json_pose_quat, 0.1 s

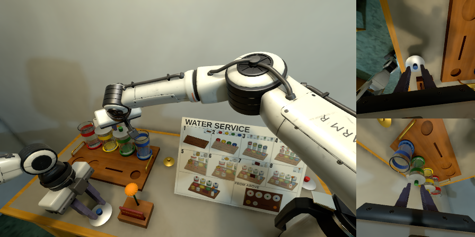R 657 92 196, 60 18 -78, -29 96 0, 33. L 423 190 46, -11 -22 -97, 91 -42 -1, 33. Base. Head -14 38. Camera 154 -21 589, 77 -19 -61, -24 -97 0
{"right": {"position": [0.657, 0.092, 0.196], "rotation": [0.326, -0.137, 0.934, 0.048], "gripper": 0.033}, "left": {"position": [0.423, 0.190, 0.046], "rotation": [0.064, 0.837, 0.533, -0.106], "gripper": 0.033}, "base": [0.000, 0.000, 0.000], "head": [-0.244, 0.659]}

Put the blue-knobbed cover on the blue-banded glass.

{"right": {"position": [0.635, 0.065, 0.226], "rotation": [0.325, -0.096, 0.939, 0.058]}, "left": {"position": [0.421, 0.187, 0.033], "rotation": [0.065, 0.837, 0.533, -0.105], "gripper": 0.034}}
